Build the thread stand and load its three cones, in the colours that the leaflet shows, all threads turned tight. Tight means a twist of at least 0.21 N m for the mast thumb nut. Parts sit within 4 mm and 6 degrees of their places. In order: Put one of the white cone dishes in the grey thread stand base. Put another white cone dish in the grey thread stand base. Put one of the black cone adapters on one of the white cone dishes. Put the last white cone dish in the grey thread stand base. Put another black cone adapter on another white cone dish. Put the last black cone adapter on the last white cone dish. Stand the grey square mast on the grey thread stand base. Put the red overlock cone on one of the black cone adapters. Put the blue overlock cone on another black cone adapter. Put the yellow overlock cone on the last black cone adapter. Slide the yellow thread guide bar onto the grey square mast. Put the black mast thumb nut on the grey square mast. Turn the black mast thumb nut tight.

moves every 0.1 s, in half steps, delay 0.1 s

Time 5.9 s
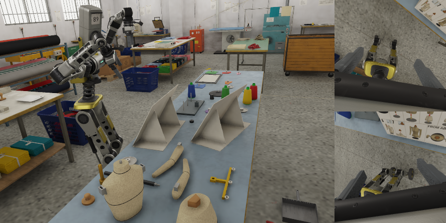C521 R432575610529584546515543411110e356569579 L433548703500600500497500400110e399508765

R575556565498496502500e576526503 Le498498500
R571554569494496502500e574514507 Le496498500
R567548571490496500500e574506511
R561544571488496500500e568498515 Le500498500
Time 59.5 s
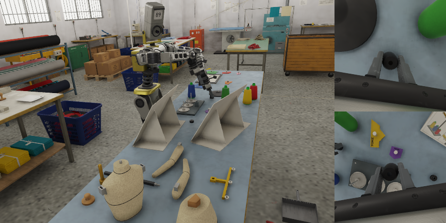C521 R554620689538593503509500400033e475563646 L585665756538593498496500400030e561585823

L454402481500524500500
L434406471500536500500
L415422463502546502500
L399452456502554502500
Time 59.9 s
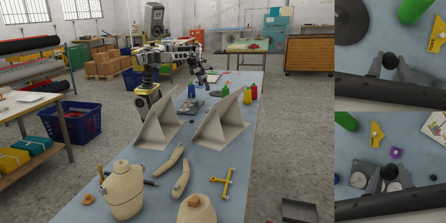C521 R554620689538593503509500400033e475563646 L571646750536593489470500405030e562575825

L389480450500558500500
L385500450500560500500
L389510454500558500500
L411514463498546502500
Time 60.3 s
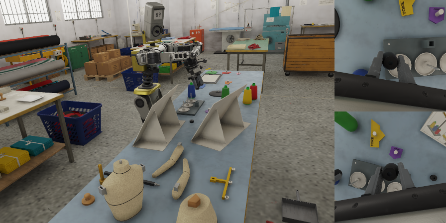C521 R554620689538593503509500400033e475563646 L547644740528593475432501426030e562574816

L440514475498532502500
L470508488500516502500
L490502496
L500500500500500500500
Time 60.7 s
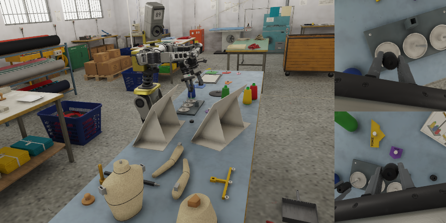C521 R554620689538593503509500400033e475563646 L539646736523593471422500437030e561575812

hold
L500502500
L500508498
L502516496
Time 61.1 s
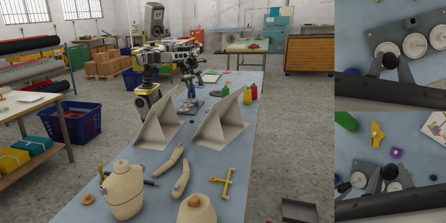C521 R554620689538593503509500400033e475563646 L539647736523593471422500437030e561576812

L502522498
L500524500
L500534500
L500544500
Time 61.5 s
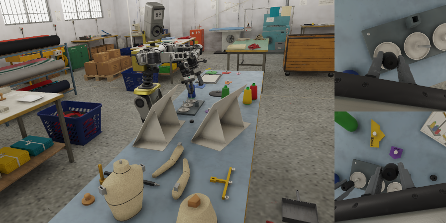C521 R554620689538593503509500400033e475563646 L539652736523593471422500437030e561579811

L500550500
L500546500
L500534500
L500520500
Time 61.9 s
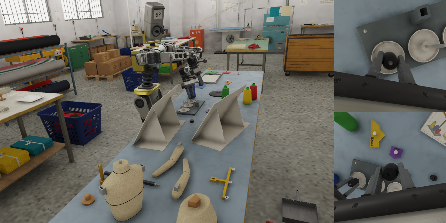C521 R554620689538593503509500400033e475563646 L539662736523593471422500437030e560585810

L500510500
hold
hold
hold
L500500500500500500521
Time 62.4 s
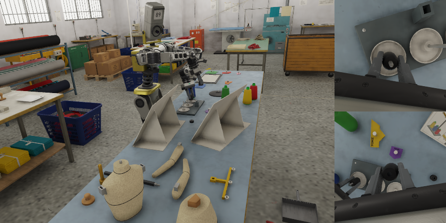C521 R554620689538593503509500400033e475563646 L539663736523593471422500437030e560586810

L498494502
L492470510
L486442518500496500500
L490428524500476500500
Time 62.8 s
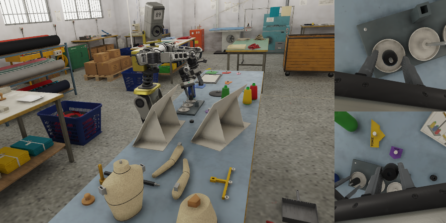C521 R554620689538593503509500400033e475563646 L537657738524593471423500436051e561583812

L498432526500454500500e502466494
L506452522500438500500e500480482
L514472516500430500500e496502474
L518482514502426500500
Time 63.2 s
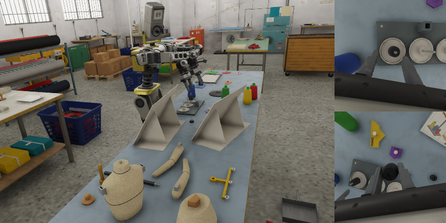C521 R554620689538593503509500400033e475562646 L539646743534593483456500410051e561579809

L516484514502426500500
L514484514500426500500
L514484514500426500509
L514482514500426500500e496488476
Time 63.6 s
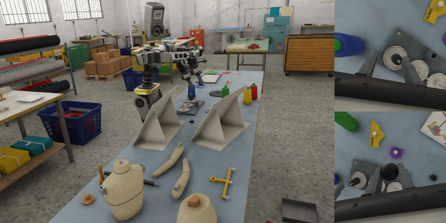C521 R554620689538593503509500400033e475562646 L542642746537593504511500401061e560581804

L512482514500426500500e498460476
L510482514500426500500e498456480
Re500498500 L510482514500426500500e496460484
Re500500500 L510482514500426500500e498472490
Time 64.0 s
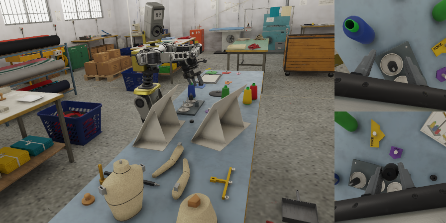C521 R554620689538593503509500400033e475563646 L544638749529593523562500422060e559573800

L510482512500426500500e498470496
L508484510500426500500e498474498
L508482510500426498500
L508482510500426500500
